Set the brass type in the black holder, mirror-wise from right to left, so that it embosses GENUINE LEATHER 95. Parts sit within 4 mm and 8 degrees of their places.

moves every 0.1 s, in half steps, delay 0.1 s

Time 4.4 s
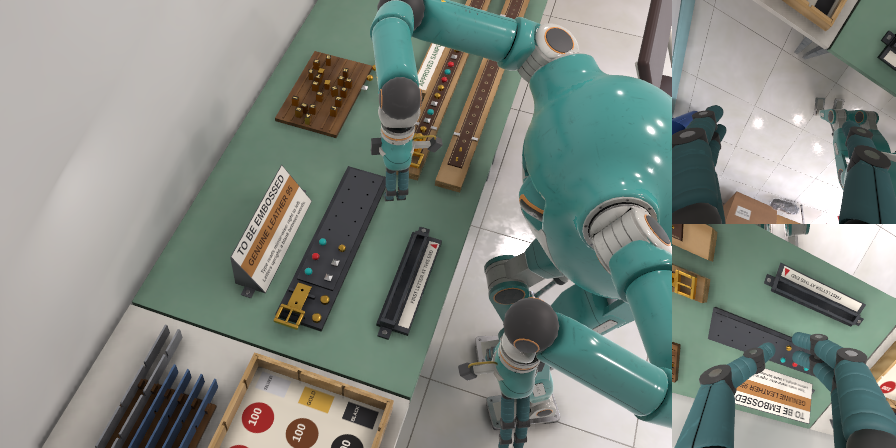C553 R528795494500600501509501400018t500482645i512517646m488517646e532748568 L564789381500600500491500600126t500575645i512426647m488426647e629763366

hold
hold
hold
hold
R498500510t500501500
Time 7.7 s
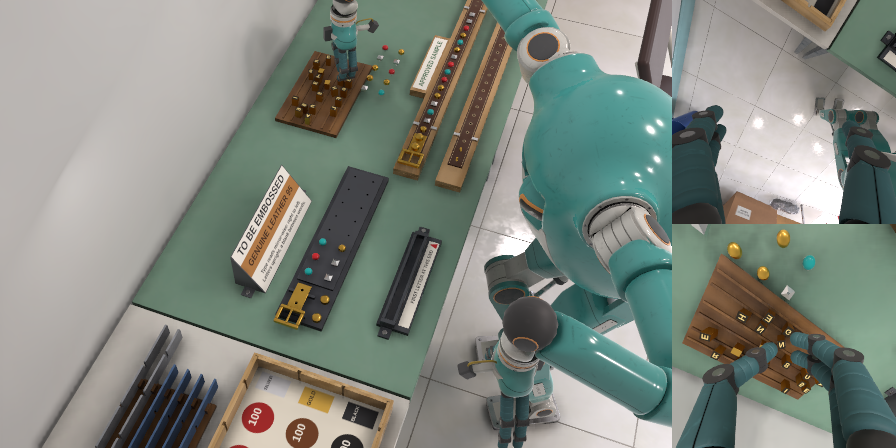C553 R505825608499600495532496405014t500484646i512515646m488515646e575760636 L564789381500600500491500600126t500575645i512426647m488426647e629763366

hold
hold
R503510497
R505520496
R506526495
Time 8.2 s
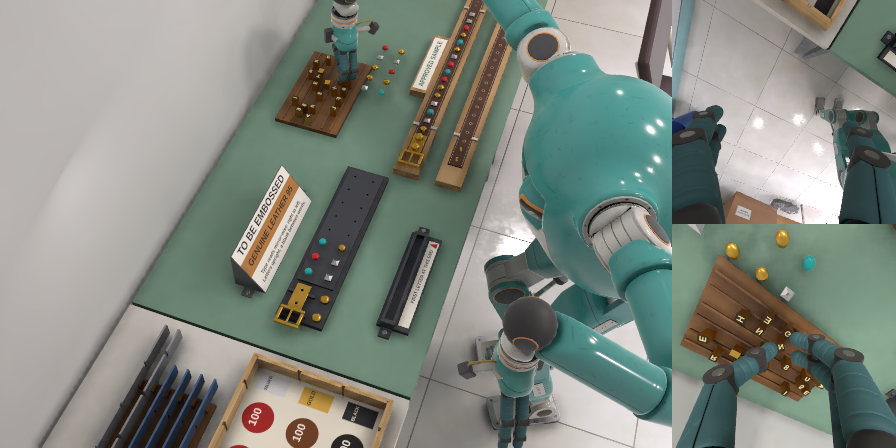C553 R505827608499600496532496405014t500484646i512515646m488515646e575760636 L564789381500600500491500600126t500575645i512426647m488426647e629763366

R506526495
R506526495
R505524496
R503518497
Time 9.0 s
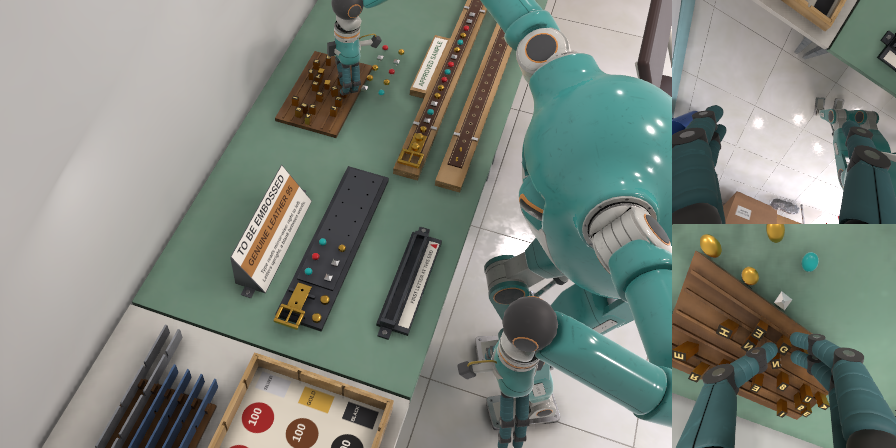C553 R507836606499600495532496405014t500484646i512515646m488515646e575762636 L564789381500600500491500600126t500575645i512426647m488426647e629763366

R500512500
hold
hold
R500500500
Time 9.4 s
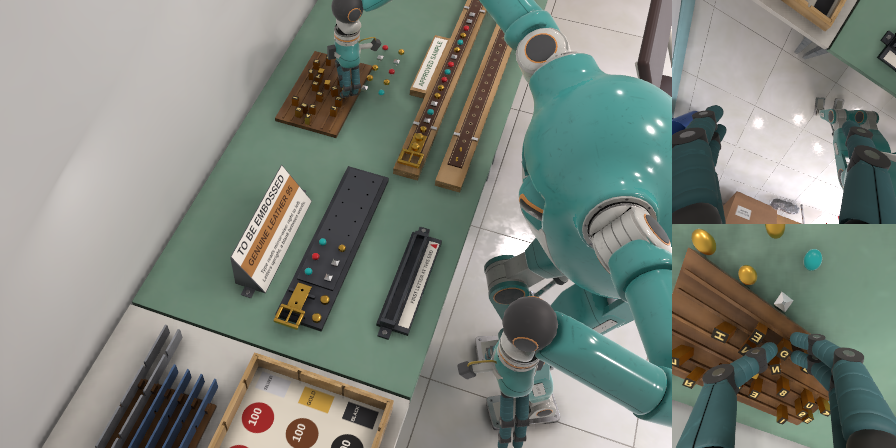C553 R507837606499600495532496405014t500484646i512515646m488515646e575762636 L564789381500600500491500600126t500575645i512426647m488426647e629763366

hold
Rt500505500i500496500m500496500
Ri500495500m500495500
hold
Rt500503498i500499499m500498499
Rt500503498i500499499
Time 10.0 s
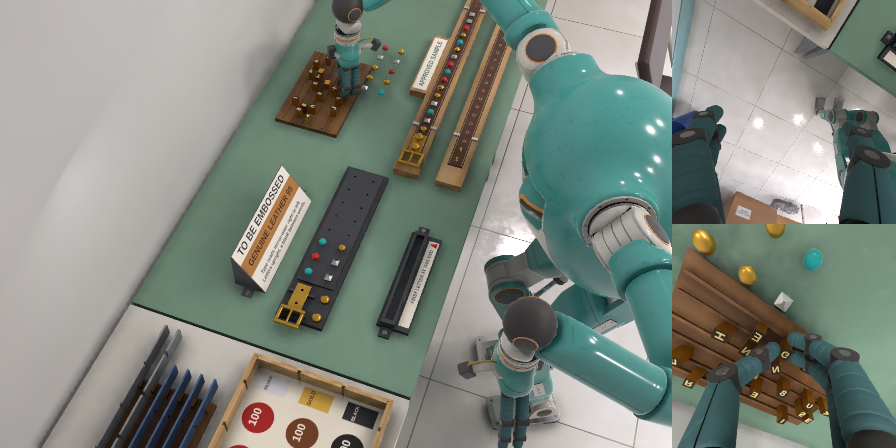C553 R507837606499600495532496405007t500487646i512511647m488512647e575762636 L564789381500600500491500600126t500575645i512426647m488426647e629763366

Rt500505498i500498499m500496498
Rt500504499
R501500502m500495499
hold
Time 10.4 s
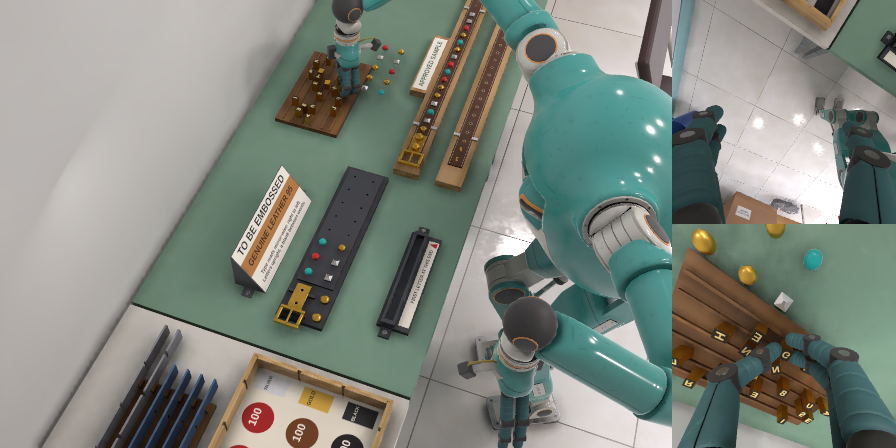C553 R507837606499600495532496405005t500489645i512509645m488513647e575762636 L564789381500600500491500600126t500575645i512426647m488426647e629763366

R500500503
R500498503
R500490500
R500480500
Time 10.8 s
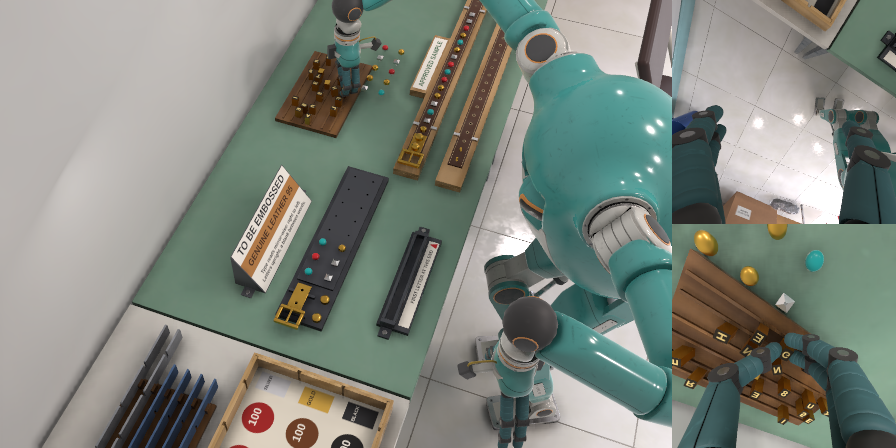C553 R507837607499600495532496405005t500489645i512509645m488512647e575762636 L564789381500600500491500600126t500575645i512426647m488426647e629763366

R500464500
R503452495
R510448469499500498500
R519454440
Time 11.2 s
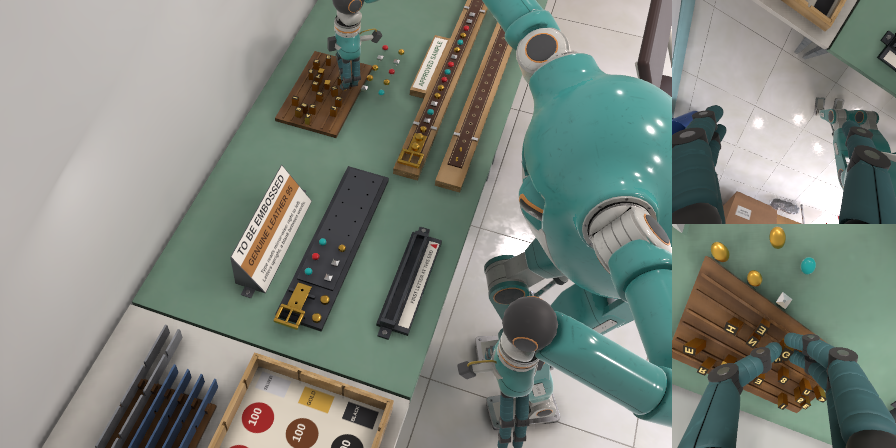C553 R507830606499600496532496405005t500489645i512509645m488512647e576760636 L564789381500600500491500600126t500575645i512426647m488426647e629763366

R531468411e491486492
R540480388
R542486378500502500500
R545490378
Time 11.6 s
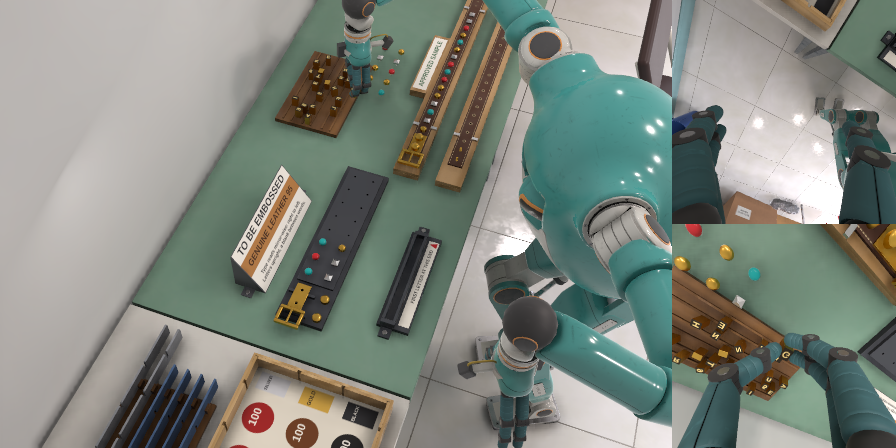C553 R515822585500600496531496405005t500489645i512509645m488512647e572758634 L564789381500600500491500600126t500575645i512426647m488426647e629763366

R543492377
R543496377499502498500
R543498377e427508447
R543498377e422508436
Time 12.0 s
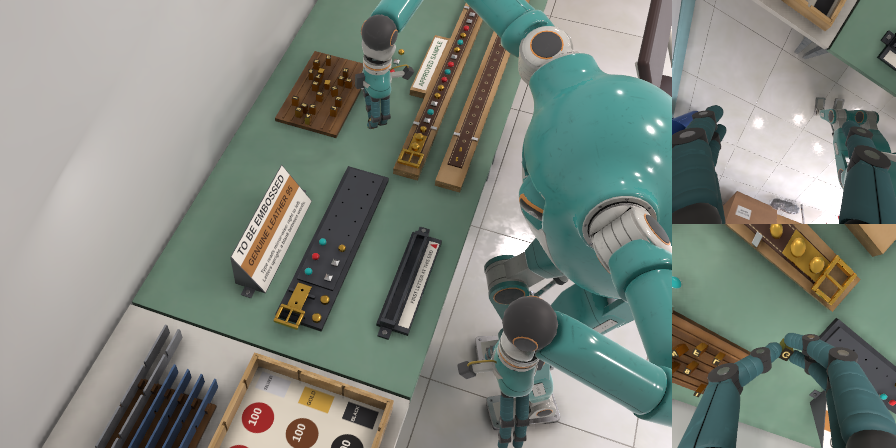C553 R525821558500600496530496405004t500489645i512509645m488512647e558761625 L564789381500600500491500600126t500575645i512426647m488426647e629763366

R546500377499502498500e421508423
R546504377e422506411
R545506378
R543508377
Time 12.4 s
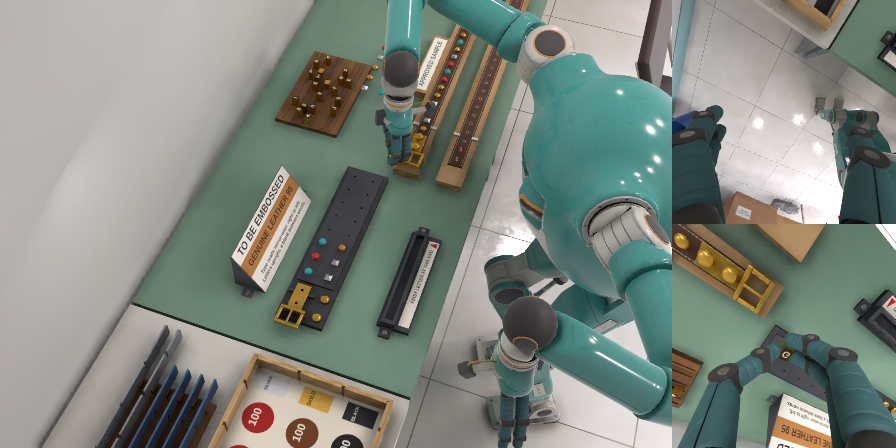C553 R535821531500600496530496405004t500489645i512509645m488512647e540762605 L564789381500600500491500600126t500575645i512426647m488426647e629763366

R543510377499502498500
R544510381
R537514403e471506398
R527516428e484506424
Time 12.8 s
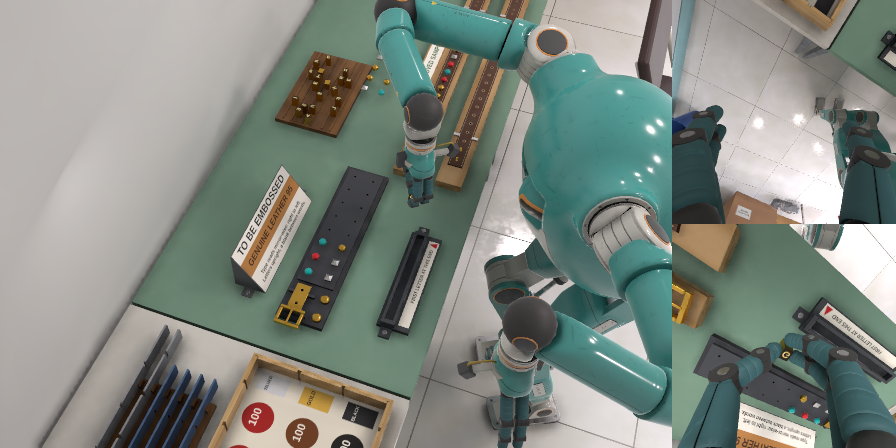C553 R543823508500600496529496404004t500489645i512509645m488512647e531764584 L564789381500600500491500600126t500575645i512426647m488426647e629763366

R517516456e492508454
R509518476
R503514492
R499510498
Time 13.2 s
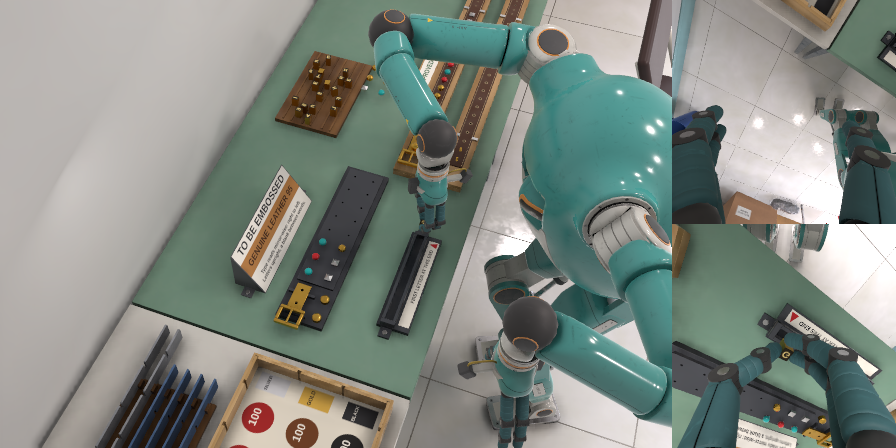C553 R548827497500600496529496404004t500489645i512509645m488512647e528766571 L564789381500600500491500600126t500575645i512426647m488426647e629763366

hold
hold
hold
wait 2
R500514506491504502500
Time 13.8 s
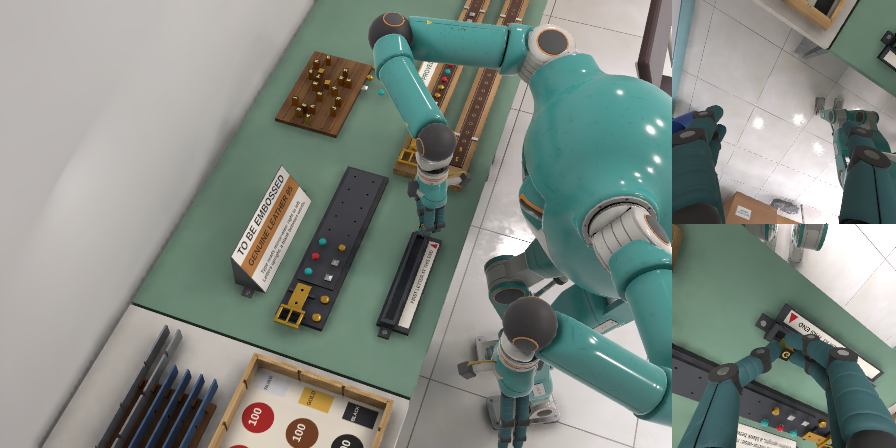C553 R547828496500600495529496404004t500489645i512509645m488512647e528767571 L564789381500600500491500600126t500575645i512426647m488426647e629763366

R498528510486506505500
R498526510488504505500
R498518504
R500516500
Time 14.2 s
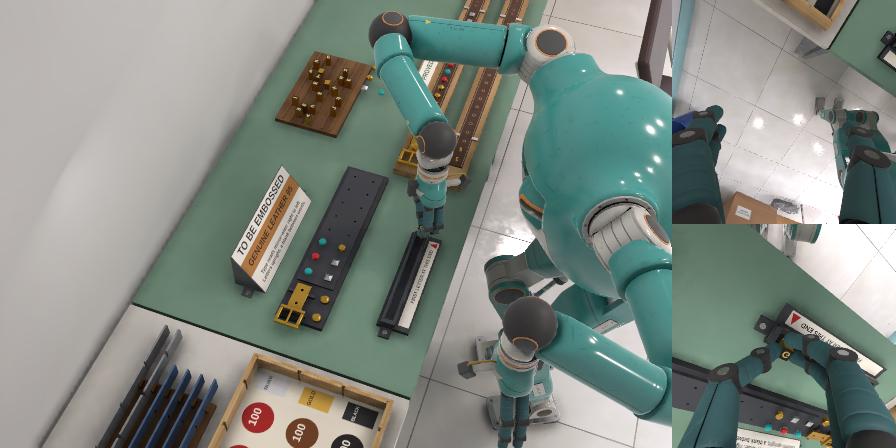C553 R547832498497599488526489404004t500489645i512509645m488512647e529771577 L564789381500600500491500600126t500575645i512426647m488426647e629763366

R499514498
R500512500
R500512500
R500512500
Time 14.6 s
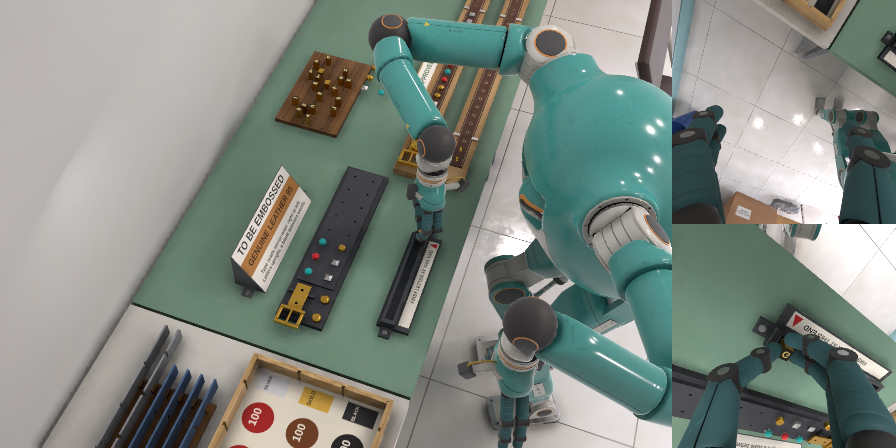C553 R547835498497599488526489404004t500489645i512509645m488512647e529773577 L564789381500600500491500600126t500575645i512426647m488426647e629763366

R500512503
hold
R501502502
R501502502t500502500m500494498
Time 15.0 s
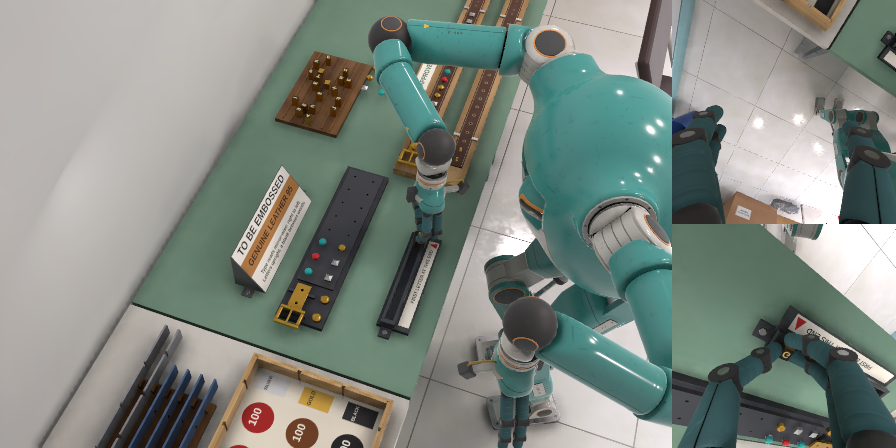C553 R547837498497599488526489404004t500489645i512509645m488513647e529774577 L564789381500600500491500600126t500575645i512426647m488426647e629763366

hold
hold
hold
R500502500t500501500m500497499
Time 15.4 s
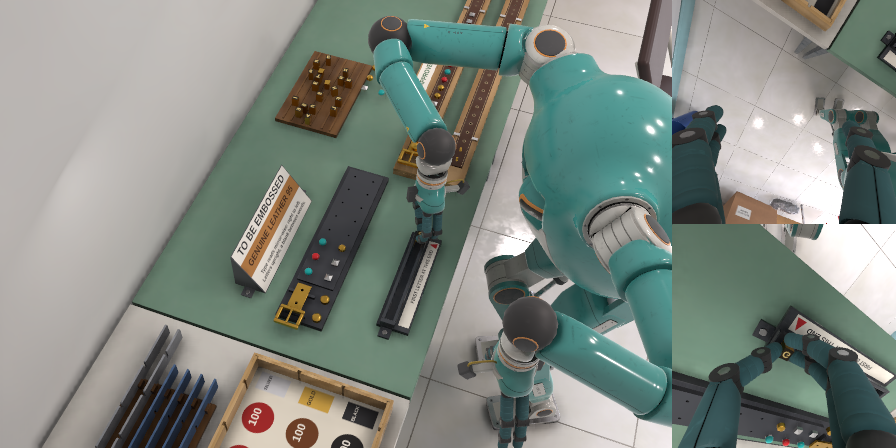C553 R547837498497599488526489404004t500490645i512509645m488513647e529774577 L564789381500600500491500600126t500575645i512426647m488426647e629763366

Rt500500499m500499500
Rt500498500i500502500m500502500
Rt500497500i500503500m500503500
Rt500495500i500505500m500504499
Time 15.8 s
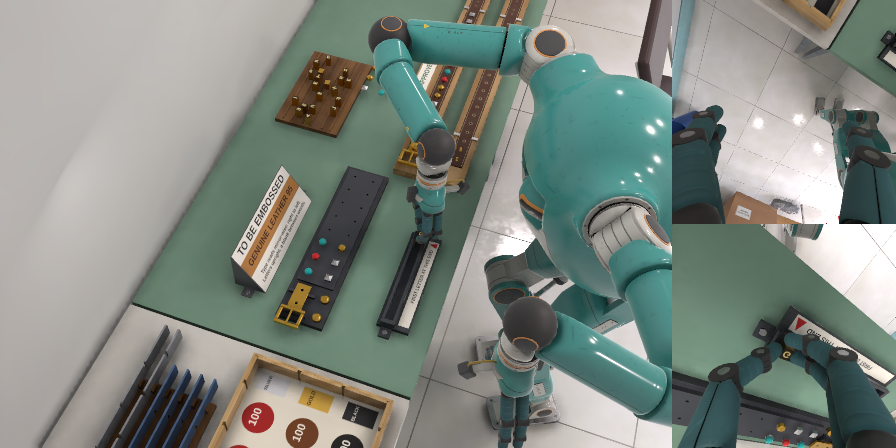C553 R547837498497599488526489404005t500489645i512509645m488514648e529774577 L564789381500600500491500600126t500575645i512426647m488426647e629763366

Rt500493500i500505500m500504499
Rt500492501i500505501m500502500
Rt500493501
R499500498t500494501m500499500
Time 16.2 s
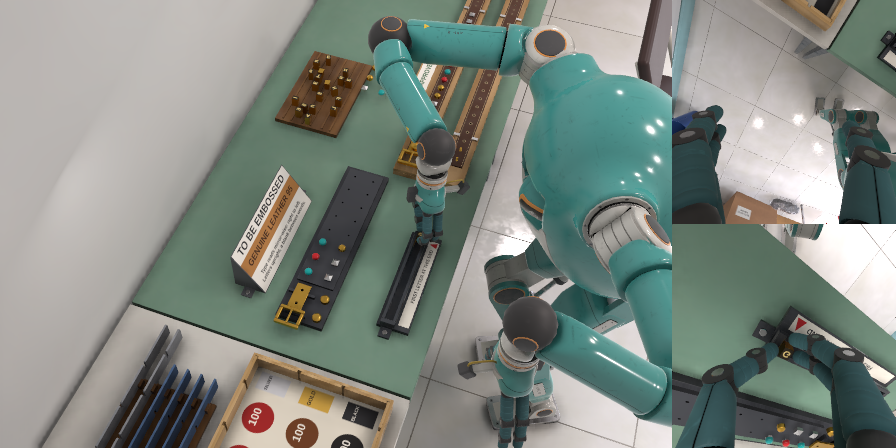C553 R547837498497599488526489404015t500484645i512515646m488518647e529774577 L564789381500600500491500600126t500575645i512426647m488426647e629763366

Rt500498501
R500494497t500501500i500501500
R502486499t500503500
R500474503t500502500
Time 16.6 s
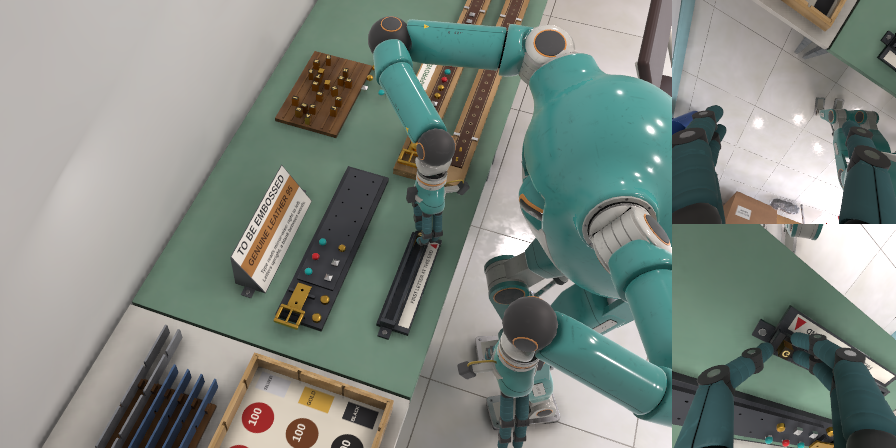C553 R547837498498599488526489404019t500480646i512516646m488517647e529773577 L564789381500600500491500600126t500575645i512426647m488426647e629763366

R497460508
R490456528502500499500
R478464557e517468562
R469476586
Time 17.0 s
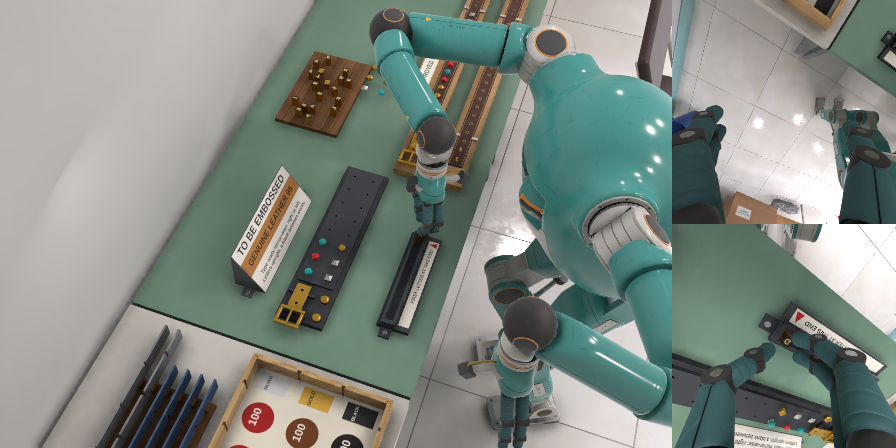C553 R546829502498599488526489404018t500482646i512516646m488517647e531767584 L564789381500600500491500600126t500575645i512426647m488426647e629763366

R462484608503498500500
R458488619
R458490622
R458492622503498500500
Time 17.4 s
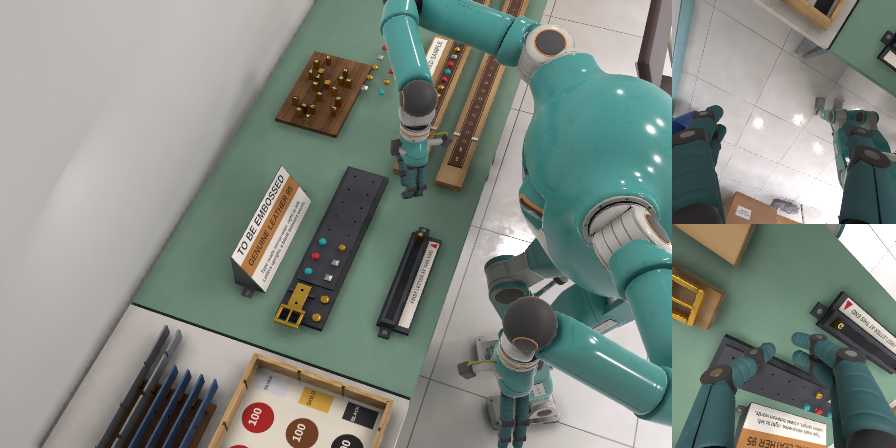C553 R537825526498599489527490404018t500482646i512516646m488517647e543765610 L564789381500600500491500600126t500575645i512426647m488426647e629763366

R457492621504498499500
R457494621504498499500e580480576
R458496619e578478562
R458498619504498499500
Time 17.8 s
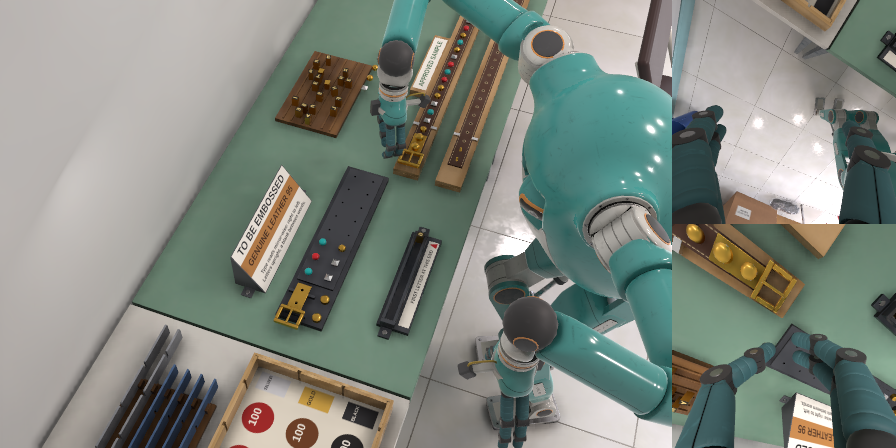C553 R529824549499600491528491404018t500482646i512516646m488517647e556762624 L564789381500600500491500600126t500575645i512426647m488426647e629763366

R457500621
R457500621503498500500
R460502621503496500500
R460504621504496499500
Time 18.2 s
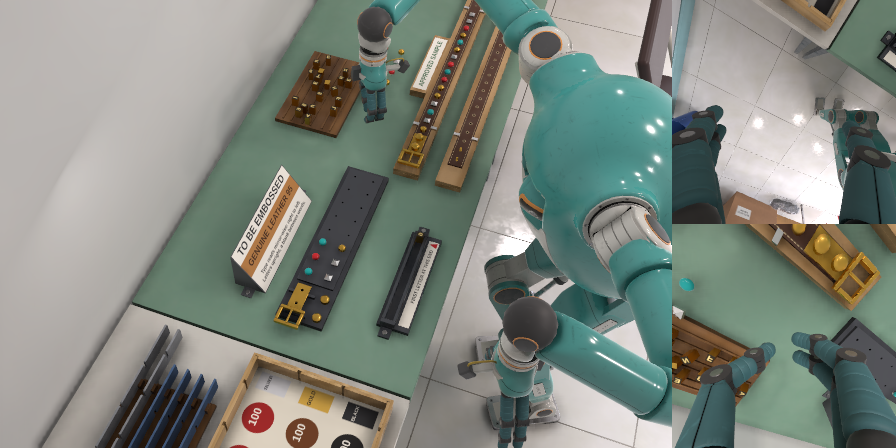C553 R519823575499600492529493405018t500482646i512516646m488517647e571759634 L564789381500600500491500600126t500575645i512426647m488426647e629763366

R458506619
R458508619503498500500
R458510619503498500500
R458512619
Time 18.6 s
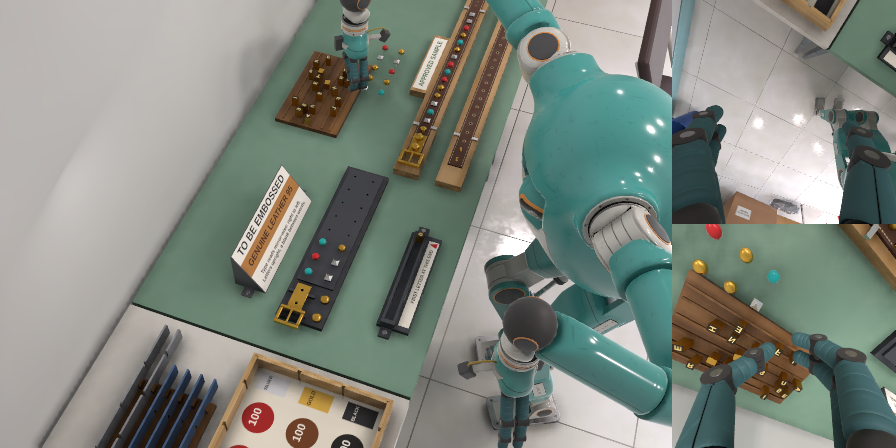C553 R509825605501600494531494405018t500482646i512516646m488517647e578759637 L564789381500600500491500600126t500575645i512426647m488426647e629763366

R460514618504498502500
R463514607e478510493
R471514585503498500500e475506490
R480516555e478512493
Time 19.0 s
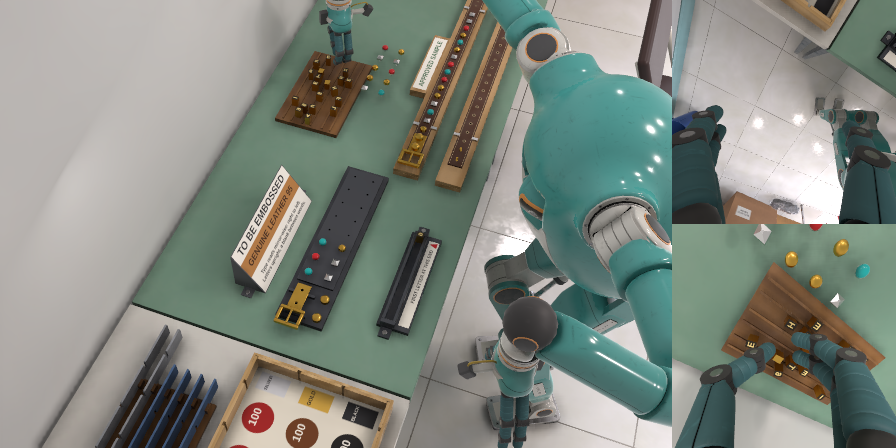C553 R502828628501600495532495405018t500482646i512516646m488517647e575761636 L564789381500600500491500600126t500575645i512426647m488426647e629763366

R490520531503500500500e486512496
R495518515
R495510504
R499506498
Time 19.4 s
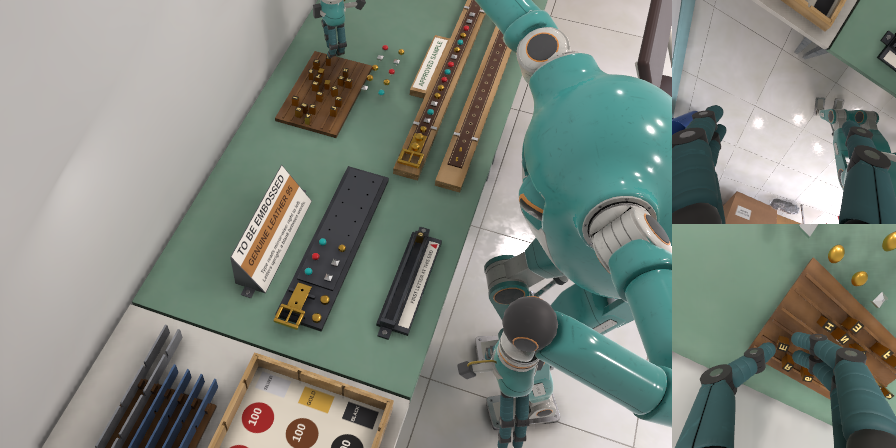C553 R498831636501600496532496405018t500482646i512516646m488517647e572763635 L564789381500600500491500600126t500575645i512426647m488426647e629763366

hold
hold
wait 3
R496508498
R495514497498498501500
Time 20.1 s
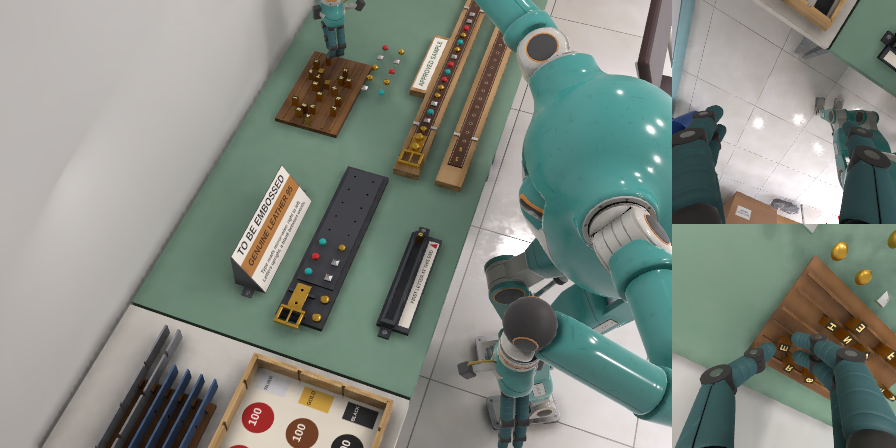C553 R498832636500600496532496405018t500482646i512516646m488517647e572763635 L564789381500600500491500600126t500575645i512426647m488426647e629763366

R496514498
R498510501
R500510500
R500514500
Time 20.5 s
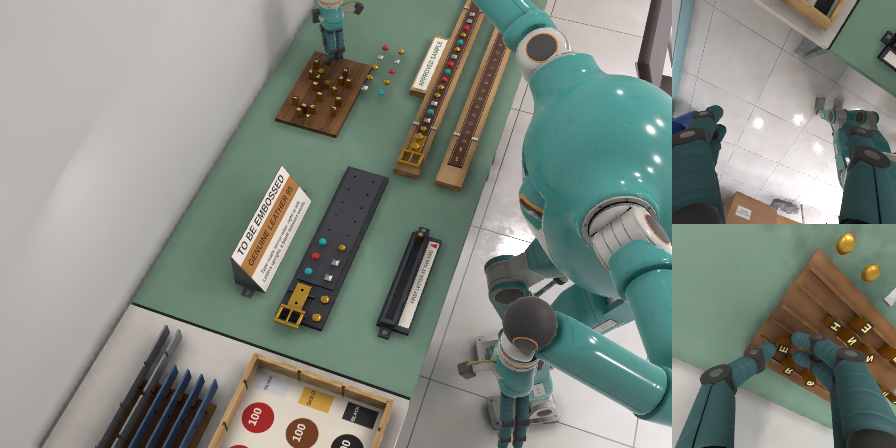C553 R497835636500600496533496406018t500482646i512516646m488517647e571764635 L564789381500600500491500600126t500575645i512426647m488426647e629763366

R500514500
R500512500
hold
R500502500
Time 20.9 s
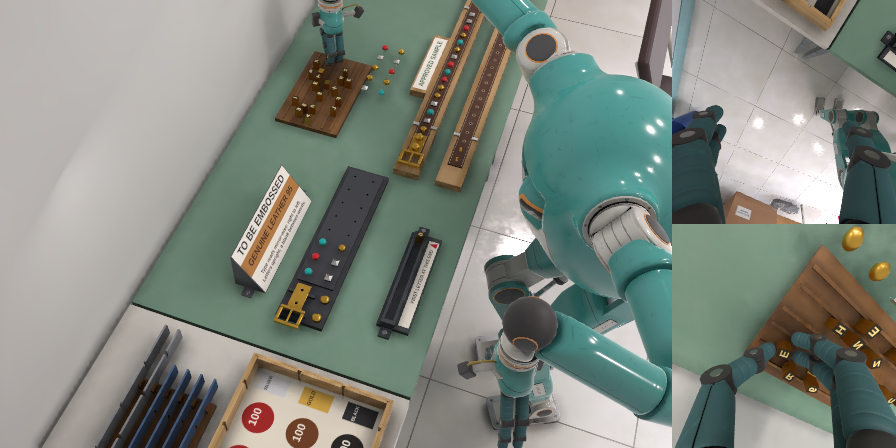C553 R497838636500600496533496406018t500482646i512516646m488517647e571765635 L564789381500600500491500600126t500575645i512426647m488426647e629763366

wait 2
Rt500505500i500496501m500495500
hold
Rt500505500i500496500m500495500
Rt500504499m500497499
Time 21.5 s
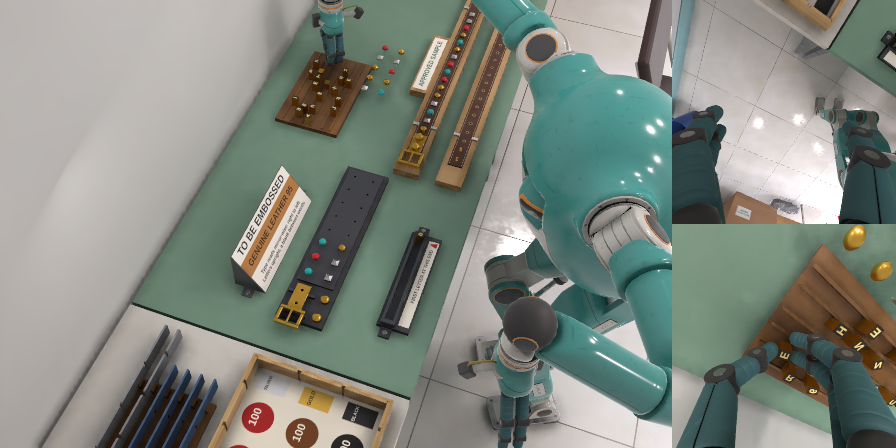C553 R497838636500600496533496406011t500486646i512513647m488514647e571765635 L564789381500600500491500600126t500575645i512426647m488426647e629763366

Ri500498499
Rt500505498i500497499m500495498
hold
R500500503t500504499
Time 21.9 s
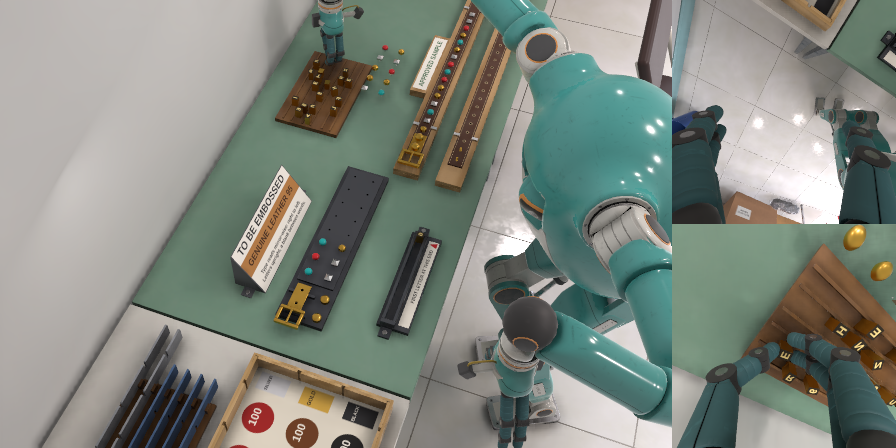C553 R497838636500600496533496406008t500487645i512511646m488514647e571765635 L564789381500600500491500600126t500575645i512426647m488426647e629763366

Rt500503499
hold
R500494500
R500486500
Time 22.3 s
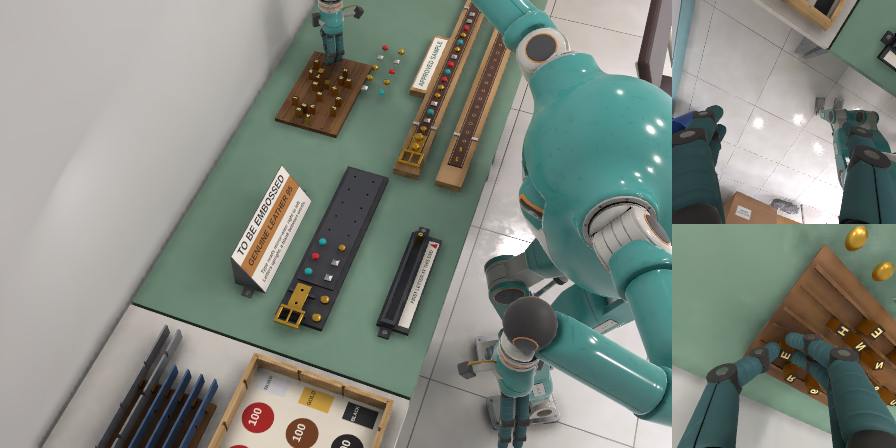C553 R497837636500600496533496406007t500487646i512510646m488514647e571765635 L564789381500600500491500600126t500575645i512426647m488426647e629763366

R500472500
R503458500500502500500
R505450485500508500500
R514450456500514500500
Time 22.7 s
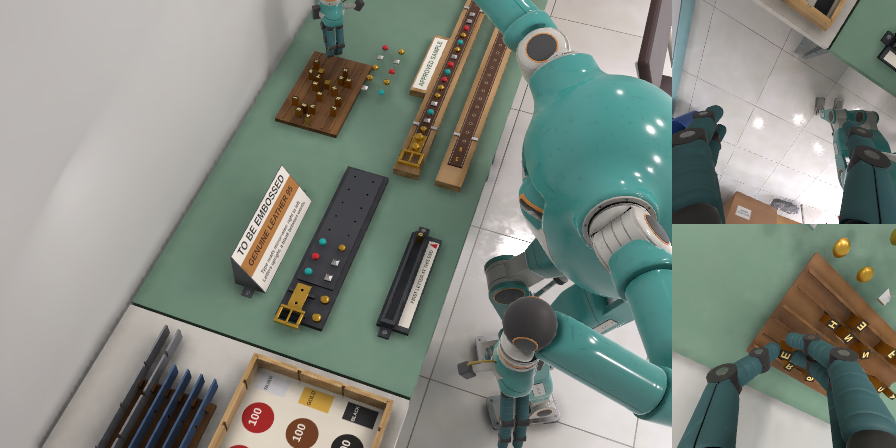C553 R498829635500600496530496405007t500487646i512510646m488514647e572762635 L564789381500600500491500600126t500575645i512426647m488426647e629763366

R525460425502522499500
R530474401502530499500
R534488387500534497500
R536492383499536498500
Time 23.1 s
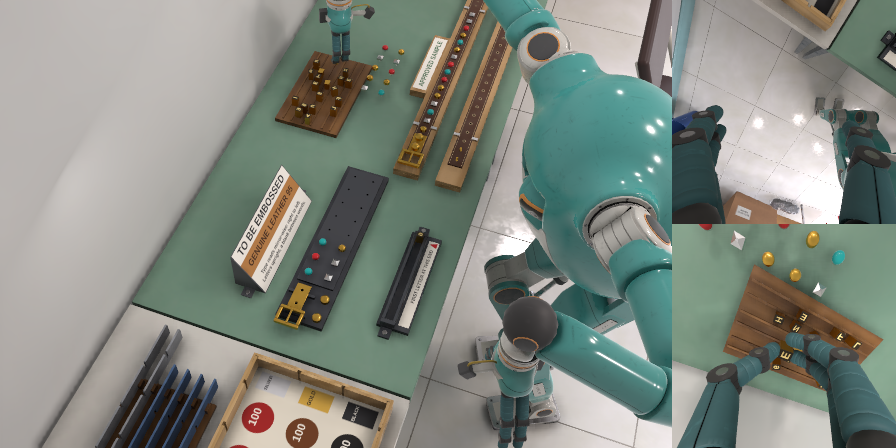C553 R504823615500600497510497401007t500487646i512510646m488514647e576759636 L564789381500600500491500600126t500575645i512426647m488426647e629763366

R536492383500540500500
R537494385500544500500e488492492
R539496383499546498500
R537496382499546498500
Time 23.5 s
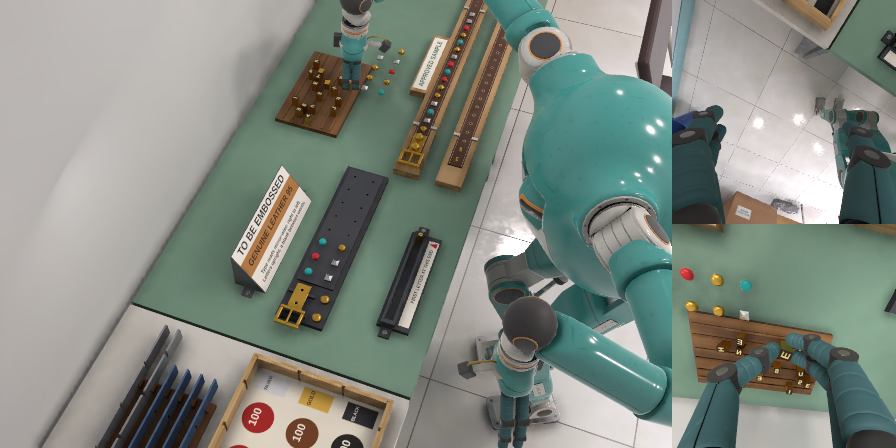C553 R513822589498600498479498402007t500487646i512510646m488514647e574758635 L564789381500600500491500600126t500575645i512426647m488426647e629763366

R537498382499548498500
R536500383499550498500
R536500383498550501500
R537502382498550501500e431506449
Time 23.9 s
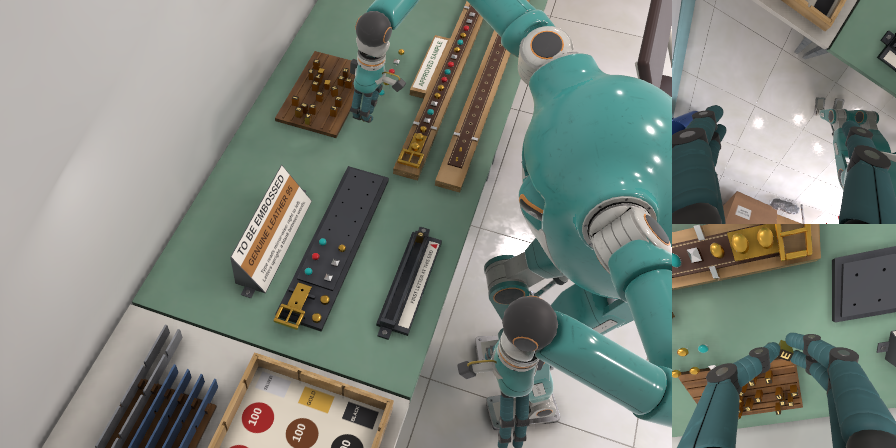C553 R521821563498600499445498416007t500487646i512510646m488514647e561760628 L564789381500600500491500600126t500575645i512426647m488426647e629763366

R539504383499550498500e426504437
R539506383499550498500e424506426
R537508382498548501500e425508414
R536510383498546501500e428508401
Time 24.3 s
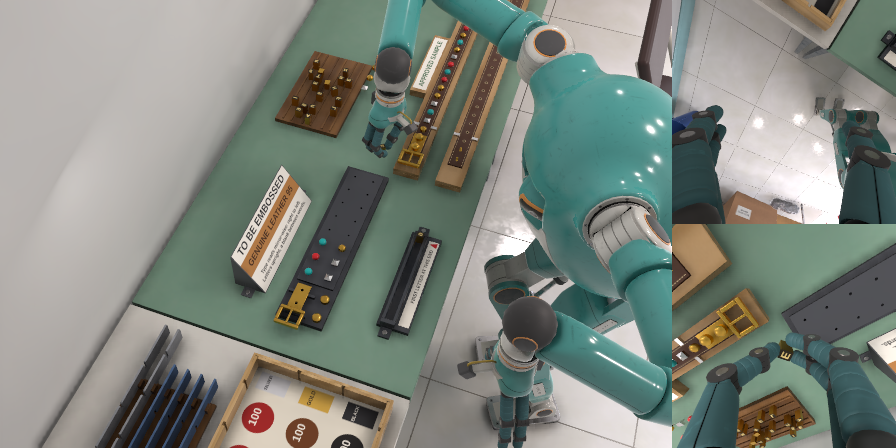C553 R529822541497600500422498438007t500487646i512510646m488514647e549761616 L564789381500600500491500600126t500575645i512426647m488426647e629763366

R537510385498544501500e436504394
R539510383498542501500
R539514383497540500500
R537514385497536500500
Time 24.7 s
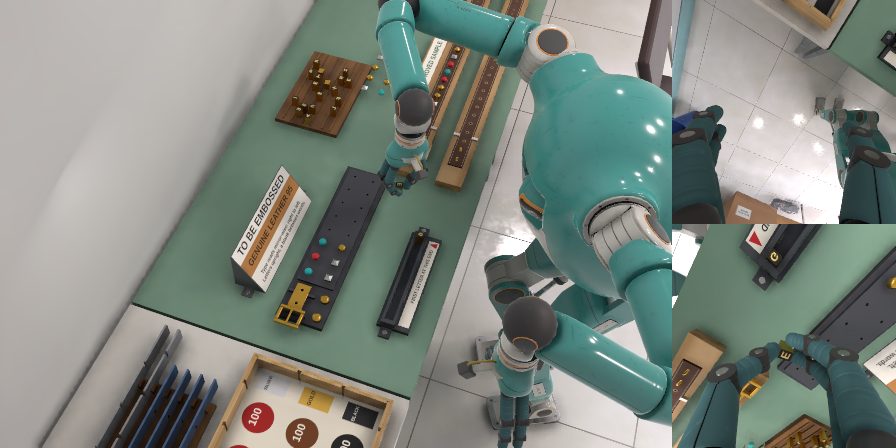C553 R537825515496600501406497466007t500487646i512510646m488514647e534762592 L564789381500600500491500600126t500575645i512426647m488426647e629763366

R535516397500530500500
R529516415498522501500
R521518442498514501500
R511518467498510501500
